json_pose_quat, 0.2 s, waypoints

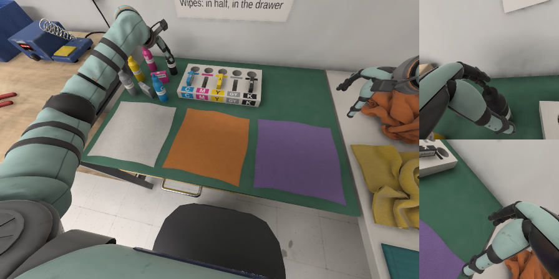R 520 -291 942, 0 0 -100, 100 0 0, 81, tips 13 -8 104, 18 86 105, 3 86 105. L 750 299 891, 22 -36 -91, -85 -53 0, 76, tips 13 5 104, 18 -83 105, 4 -83 105. Base. Head 10 48. Camera 197 13 1240, 45 12 -89, 17 -98 -4
{"right": {"position": [0.520, -0.291, 0.942], "rotation": [0.001, 0.707, 0.707, -0.001], "gripper": 0.081, "thumb": [0.013, -0.008, 0.104], "index": [0.018, 0.086, 0.105], "middle": [0.003, 0.086, 0.105]}, "left": {"position": [0.750, 0.299, 0.891], "rotation": [0.105, 0.854, -0.473, 0.190], "gripper": 0.076, "thumb": [0.013, 0.005, 0.104], "index": [0.018, -0.083, 0.105], "middle": [0.004, -0.083, 0.105]}, "base": [0.000, 0.000, 0.000], "head": [0.174, 0.839]}

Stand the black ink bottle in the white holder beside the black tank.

{"right": {"gripper": 0.080, "index": [0.018, 0.086, 0.106]}, "left": {"position": [0.749, 0.299, 0.883], "gripper": 0.075, "middle": [0.004, -0.084, 0.105]}}
